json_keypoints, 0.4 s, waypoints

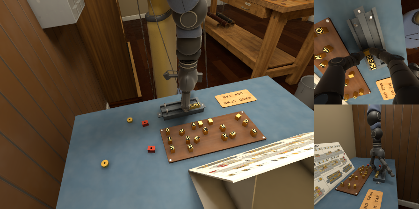R 228 -684 48, 0 1 -100, -17 99 1, 65, tips 0 -17 177, 15 15 178, -15 125 157. Base. Camera 353 -1179 528, -34 65 -68, 92 38 -10
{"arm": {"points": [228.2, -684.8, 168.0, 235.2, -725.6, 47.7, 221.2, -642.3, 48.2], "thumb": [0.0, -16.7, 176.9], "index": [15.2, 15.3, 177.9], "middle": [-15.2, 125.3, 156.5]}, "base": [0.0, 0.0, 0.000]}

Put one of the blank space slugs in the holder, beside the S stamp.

{"arm": {"points": [228.5, -684.4, 167.2, 235.7, -726.4, 46.9, 221.2, -640.8, 47.5], "thumb": [0.0, -27.8, 176.9], "index": [15.2, 22.3, 177.9], "middle": [-15.2, 126.6, 155.5]}}
